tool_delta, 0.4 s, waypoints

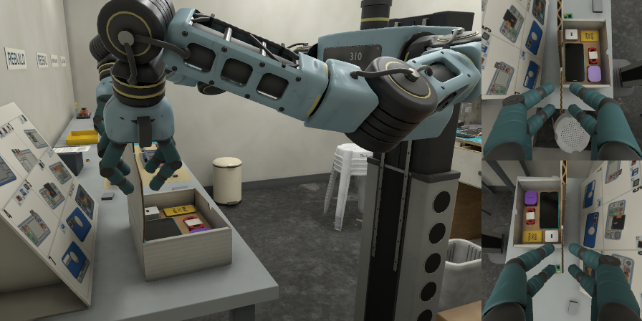R -255 155 767, 18 88 -43, -92 1 -38, 20, tips 19 -18 131, 19 18 131, -19 18 131, -19 -17 131. L -144 154 498, -17 88 43, 92 0 38, 20, tips 19 18 131, 19 -18 131, -19 -18 131, -19 18 131. Base. Camera 1166, 0 26 97, 100 0 0

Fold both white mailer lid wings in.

R500500516500500500501t500500499i500501500m500500500r500500500 L500501516501500500501t500501500i500500500m500499500r500501500
